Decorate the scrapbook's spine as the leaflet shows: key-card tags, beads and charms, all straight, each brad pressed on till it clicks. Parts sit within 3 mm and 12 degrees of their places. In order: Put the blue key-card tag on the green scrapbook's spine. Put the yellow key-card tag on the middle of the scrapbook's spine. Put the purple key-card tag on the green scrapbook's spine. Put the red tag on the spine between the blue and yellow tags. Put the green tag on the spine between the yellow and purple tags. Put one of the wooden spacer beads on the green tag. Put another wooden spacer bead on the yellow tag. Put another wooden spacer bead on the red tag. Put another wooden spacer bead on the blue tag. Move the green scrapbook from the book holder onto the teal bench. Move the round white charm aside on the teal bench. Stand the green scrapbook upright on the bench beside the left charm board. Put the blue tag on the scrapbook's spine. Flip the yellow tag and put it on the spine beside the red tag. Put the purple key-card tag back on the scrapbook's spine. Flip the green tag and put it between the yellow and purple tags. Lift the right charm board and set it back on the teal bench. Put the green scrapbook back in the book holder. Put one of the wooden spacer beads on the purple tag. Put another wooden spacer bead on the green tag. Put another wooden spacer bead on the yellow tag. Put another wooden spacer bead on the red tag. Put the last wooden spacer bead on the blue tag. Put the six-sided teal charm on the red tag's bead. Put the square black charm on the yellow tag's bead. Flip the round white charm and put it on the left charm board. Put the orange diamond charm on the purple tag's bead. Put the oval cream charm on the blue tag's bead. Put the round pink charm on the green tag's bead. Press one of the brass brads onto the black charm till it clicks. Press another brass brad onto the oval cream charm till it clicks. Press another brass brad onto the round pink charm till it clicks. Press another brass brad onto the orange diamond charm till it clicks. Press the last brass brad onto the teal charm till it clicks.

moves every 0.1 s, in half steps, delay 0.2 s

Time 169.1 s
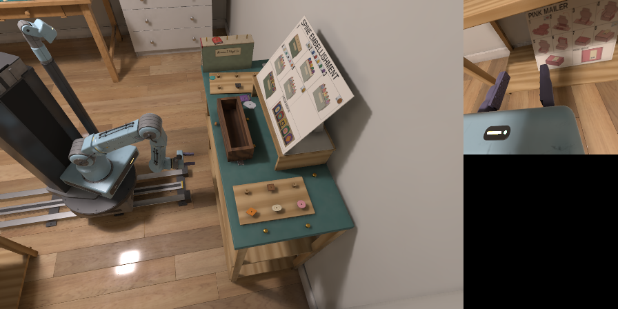C556 R461820452596522519520500402054e419728442

R476546541493500537500e472482575
R475546542493500537500e466486591
R475542542493502537500e462490590
R475542545492500539500e459494587
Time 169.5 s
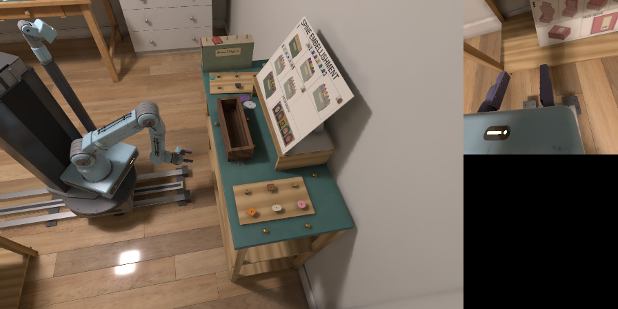C556 R455831462586549517520500402054e414725457

R474544544492500539500e461500575
R474544541493502537500e470504557
R474542541493502537500e474506546
R475540539495502536500e484508532
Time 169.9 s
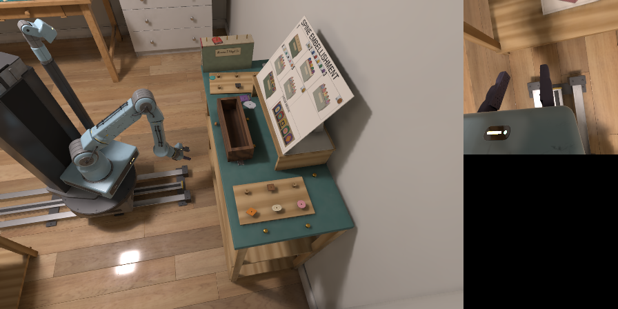C556 R450840471569571514520499402054e406724476

R476536535494502533500e492508520
R481526526494500524500e496508513
R488518519496500516500e498506509
R493510510499500507500e500504503
